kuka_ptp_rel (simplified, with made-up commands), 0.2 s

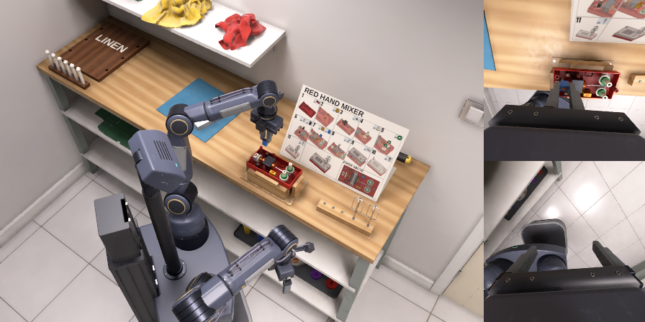R joints -41 -12 -21 108 -23 91 23, 296 -242 67, 0 0 -100, -1 -100 0, 110. L joints -27 11 -10 66 -19 108 47, 409 226 181, -1 1 -100, 58 -82 -1, 17. Torso joints 297. Base. Camera 17 -838 1484, 17 60 -79, 95 -30 -2

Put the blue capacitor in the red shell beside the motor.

L: PTP_REL {A1 -1.25, A2 6.15, A3 0.81, A4 -4.33, A5 1.27, A6 -0.58, A7 3.81}
L: GRIP(11.2)
